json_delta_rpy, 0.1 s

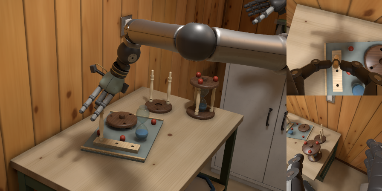R 489 -195 1271, 67 50 -55, 66 -73 15, 126, tips 0 -75 145, 23 74 147, 0 74 147, -23 74 147. L 611 548 1001, 34 24 -91, 42 -91 -8, 14, tips 0 19 129, 23 -103 129, 0 -12 131, -23 -102 129. Base. Camera -293 1260 1558, 64 -65 -40, -70 -71 5

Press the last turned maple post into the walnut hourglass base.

{"left": {"position": {"x": -0.2, "y": -0.2, "z": 0.8}, "grip": 0.05, "thumb": {"thumb_x": 0.0, "thumb_y": -1.4, "thumb_z": 0.1}, "middle": {"middle_x": 0.0, "middle_y": 1.4, "middle_z": 0.0}}}
